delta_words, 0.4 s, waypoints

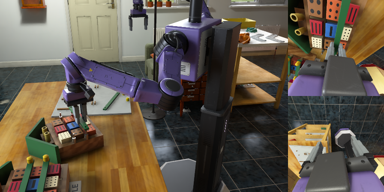R -36 318 1753, 0 100 0, 94 0 35, 94. L -234 486 839, 0 100 0, 86 0 51, 15. Base. Camera 596, 0 42 91, 100 0 0

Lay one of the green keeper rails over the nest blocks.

R right 0 L down 18 cw 1 close 15 B500500500
